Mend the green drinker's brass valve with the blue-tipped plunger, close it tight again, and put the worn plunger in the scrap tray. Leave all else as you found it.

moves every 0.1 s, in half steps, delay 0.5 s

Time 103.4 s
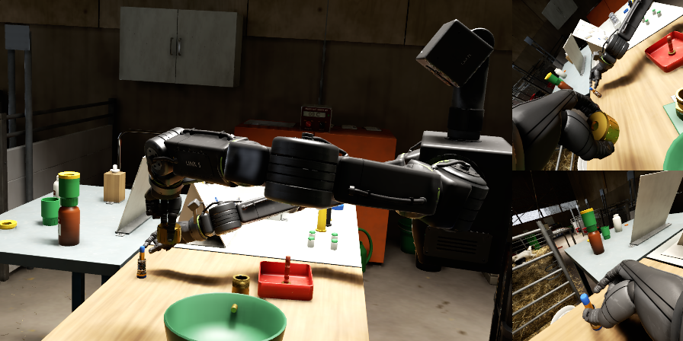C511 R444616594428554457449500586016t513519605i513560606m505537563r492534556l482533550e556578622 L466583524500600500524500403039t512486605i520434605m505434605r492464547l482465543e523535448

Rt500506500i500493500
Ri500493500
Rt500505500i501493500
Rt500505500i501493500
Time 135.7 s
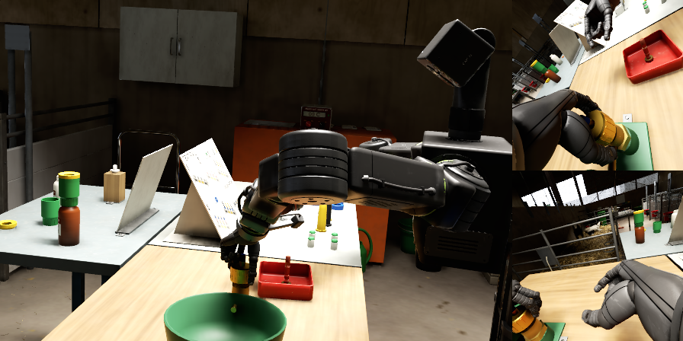C511 R509594579472557423406500534019t513517605i513562606m505537562r491534555l482533550e594559659 L503606533501600498553498415053t513493604i520428606m505428605r492466555l482468550e525534445

L500496498496372503500e503404667
L499496496496372501500e517420653
L501496496498372500500e527438636
L502498498498374500500e526464616
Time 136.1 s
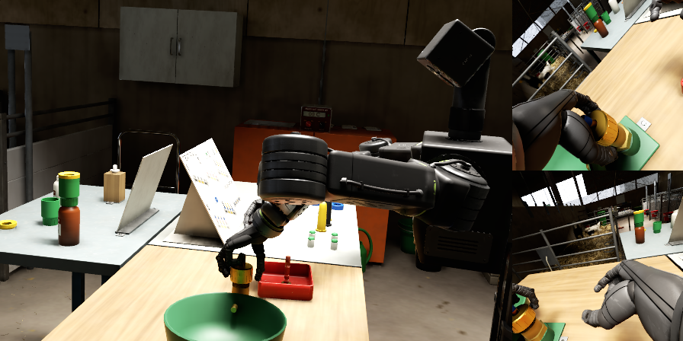C511 R509594579472557423406500534019t513517605i513562606m505537562r491534555l482533550e594559659 L503606534501600501597499476053t513493604i520428606m505428605r492466555l482468550e519535457

L502498500498374500500t500498500m500501500e525478597
L500496500498394500500t500494500i500504500m500505500e518492572
L500496502500422500500e513496549
L502498500500456500500t500495500i500504500m500505500e510496529
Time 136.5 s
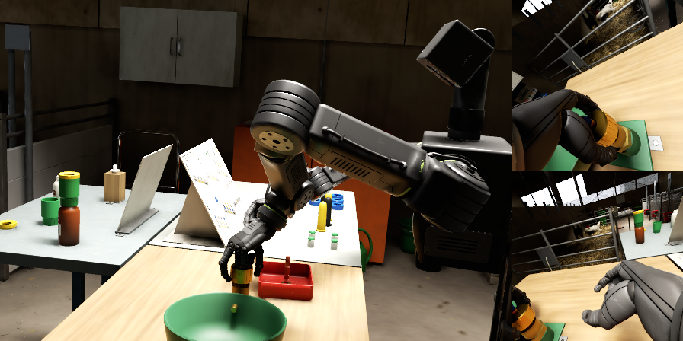C511 R509594579472557423406500534019t513517605i513562606m505537562r491534555l482533550e594559659 L503606534500600501581499559053t513493604i520428606m505428605r492466555l482468550e519516490

Lt500496500i500505500m500505500e509494521
Lt499500500i500505500m500501500
L502498498t500498500i500501499m500501499
L502498498500512500500t501482497i499508499m500508498r500500499l501499498
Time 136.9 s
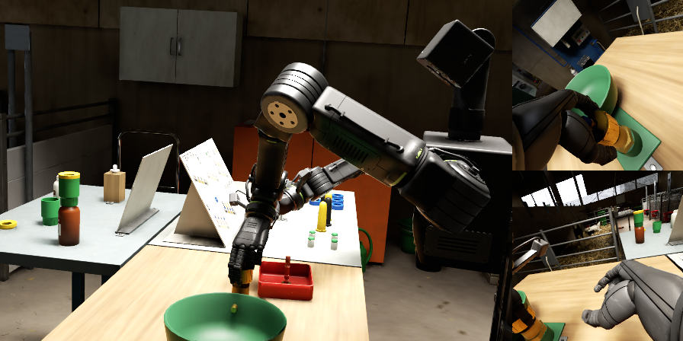C511 R509594579472557423406500534019t513517605i513562606m505537562r491534555l482533550e594559659 L503606534499600500521500598047t513490604i520431606m505431605r492466555l482468550e523513503

L502498498500528500500t503468491i499515497m500515495r500500497
L502498498500560500500t504462487i498519496m500518494l501500498
L502498498500590500500r500500498l500500498e516470488
L502498498500614500500t503462486i498520495m500519494r500500498l500500498e502480457
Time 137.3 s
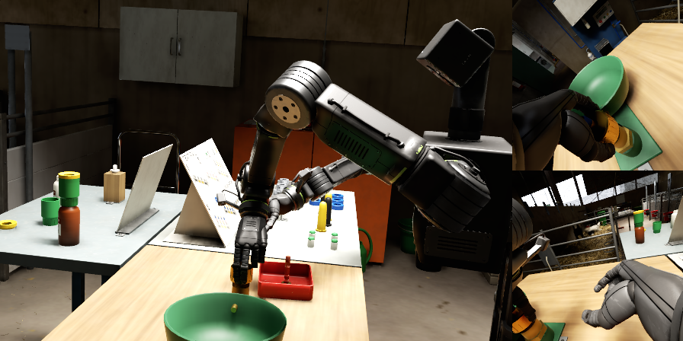C511 R509594579472557423406500534019t513517605i513562606m505537562r491534555l482533550e594559659 L503606534499600500508500600042t513489604i520434606m505434606r492466555l482468550e524512506

L502498498500622500500r500500498l500500498e485498421
L500498498500624500500r500500498l500500498e479508404
L500498498502624500500e481514392
L502498500502624500500r500500498l500499498e479536364
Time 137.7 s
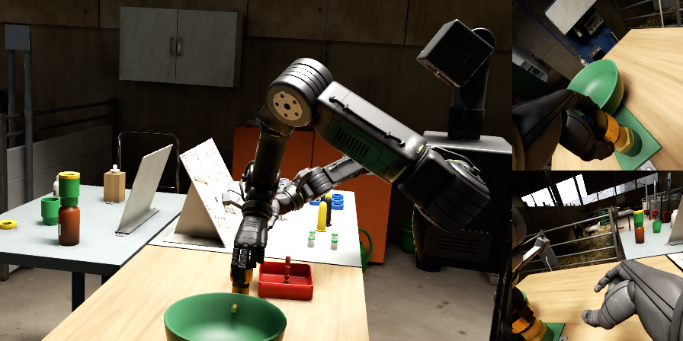C511 R509594579472557423406500534019t513517605i513562606m505537562r491534555l482533550e594559659 L503606534500600500525500597038t513486604i520435605m505435605r492466553l483467548e525510505

L504498499502624500500e480572335
L504498499502624502500e492594321
L504498499502624502500t505463486m499520493r500499499l500499499e509606329
L504498499502624502500e524600353
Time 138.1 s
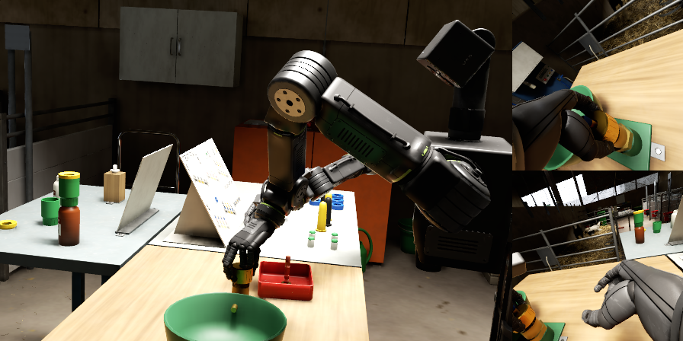C511 R509594579472557423406500534019t513517605i513562606m505537562r491534555l482533550e594559659 L503606534500600500588500547038t513486604i521435605m505435605r492466550l482467545e523509490

L504498497500624502500e531584387
L504498497502616502500e525548434
L502498498502606500500t506463486i498521495m501520493r499499499
L500498500502596500500e503514490
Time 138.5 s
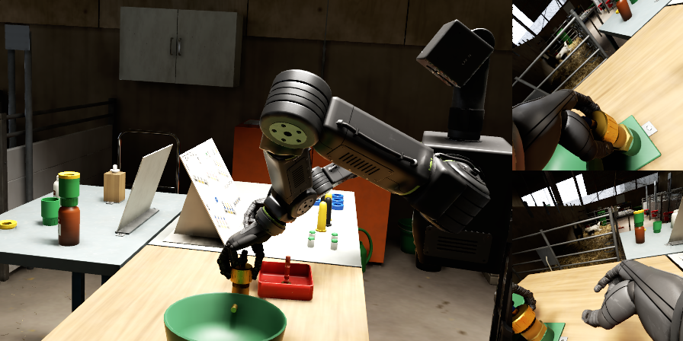C511 R509594579472557423406500534019t513517605i513562606m505537562r491534555l482533550e594559659 L503606534501600500598499481038t511485604i521435605m505435605r492466549l482466544e521518467

L500498500502596500500e492550497
L502496500502602498500
L502498500502612498500
L504498499502620498500
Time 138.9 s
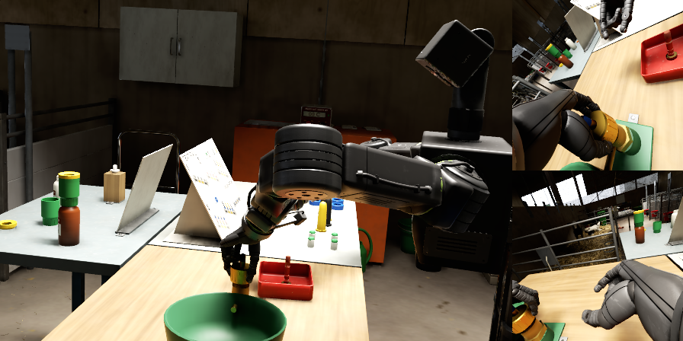C511 R509594579472557423406500534019t513517605i513562606m505537562r491534555l482533550e594559659 L503606534500600498551499414037t512485604i520434605m503435605r492465548l482465543e526532445

L504498499502624498500e461532568
L506496499502626498500e459514584
L506496499502626500500e459494600
L506498499500626500500t504467489i497519496m500518494r500499500e466454618
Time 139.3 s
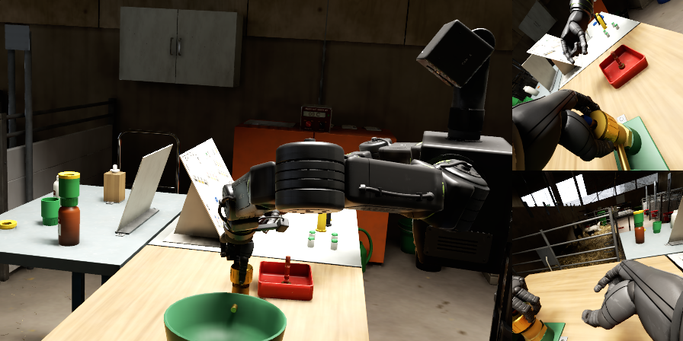C511 R509594579472557423406500534019t513517605i513562606m505537562r491534555l482533550e594559659 L502606534499600498500498400038t513485604i521434605m504435605r491465547l482465543e525538445

L506498499500606500500t502484497i499508499m500508498e476424622
L504496499498578500500t500499500i500499500m500499500r500501500e491414610
L502496498498544500500t500499500i501498500m500498500r500501500e500434577
L501496496498520502500t500499499i501497500m500497500
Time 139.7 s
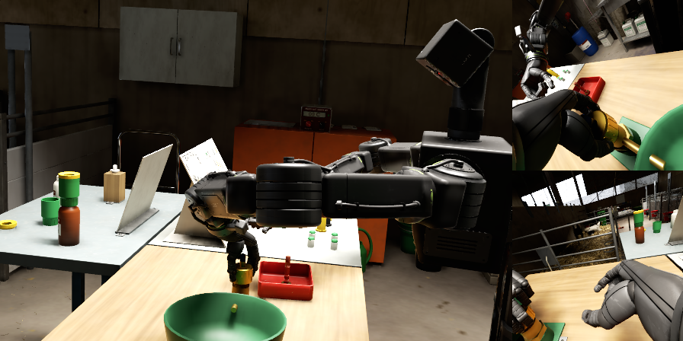C511 R509594579472557423406500534019t513517605i513562606m505537562r491534555l482533550e594559659 L502606534500600500425500434038t512485604i521435605m504435605r491465547l482465543e516545459

Lt499499499i500497500m500497500
Lt499501499i500495500m500495500
Lt499507500i500493500m501493500r500501503l500500501
Lt500506500i500496500m501496500l501502503
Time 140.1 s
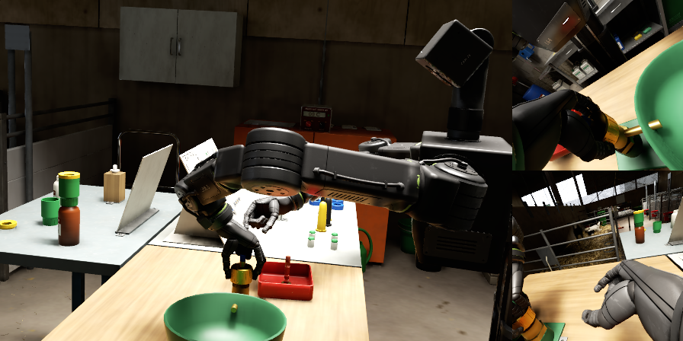C511 R509594579472557423406500534019t513517605i513562606m505537562r491534555l482533550e594559659 L503606534501600501401501489041t513489605i520435605m504435605r491465547l482465543e514532477

L502500500500498500500t500503500i499500500m501499500r500501506l501502504
L500500498500486500500t500499500l500501502
L500502498500466500500l500500501e502510471
L502502498500432500500r500500502l500500501e505532431
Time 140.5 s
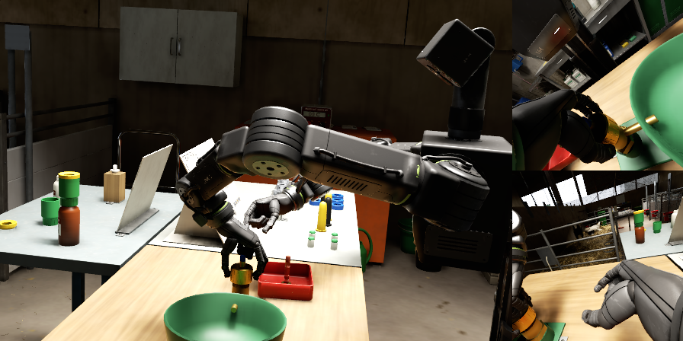C511 R509594579472557423406500534019t513517605i513562606m505537562r491534555l482533550e594559659 L503606534500600500400500494048t513490604i521430605m504430605r491465548l482465543e514530479

L504500497500402500500e512550397
L501498496500382500500l500500501e524552380
L501498496502376500500l500500501
L502496498502374500500l500500501
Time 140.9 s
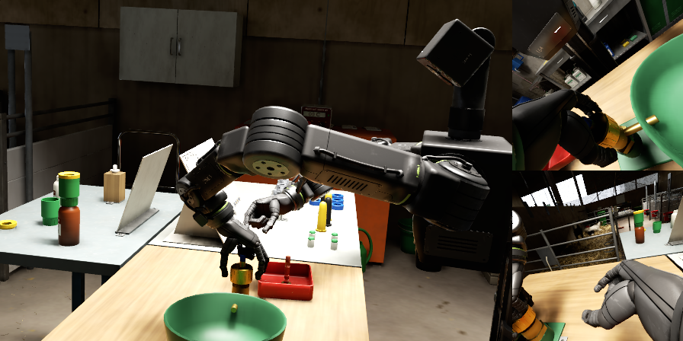C511 R509594579472557423406500534019t513517605i513562606m505537562r491534555l482533550e594559659 L503606534500600500401500489054t513494604i520428605m505428605r492467553l482467547e514530477

L502496500502376500500l500500501e540484424
L502496502502386500500l500500501e535480443
L502498502504396501500
L502498502504406499500l501500501e519454489
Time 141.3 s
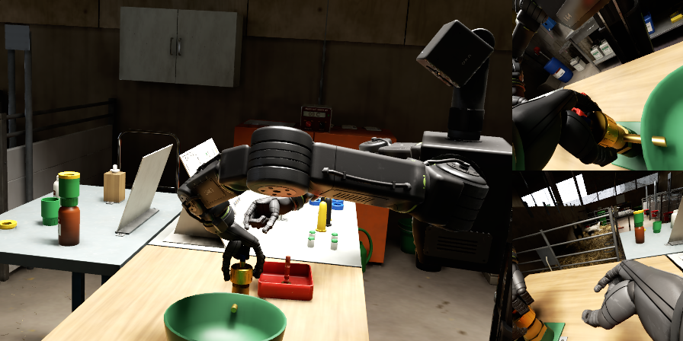C511 R509594579472557423406500534019t513517605i513562606m505537562r491534555l482533550e594559659 L503606534499600499424499435053t513494604i520429605m505428605r492467555l482467548e518538458

L506496501502412500500
L506498501502416498500
L504498501500412500500
L500498502502396502500
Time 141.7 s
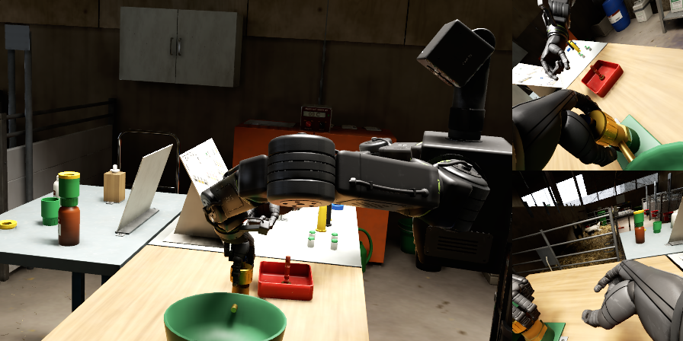C511 R509594579472557423406500534019t513517605i513562606m505537562r491534555l482533550e594559659 L502606533500600498481498402053t513494604i520429605m505428605r492467555l482467549e523535448

L498496500502382502500
L496496503503374504500e460520562
L500496502500374502500e456490595
L503498504500374502500e461452630
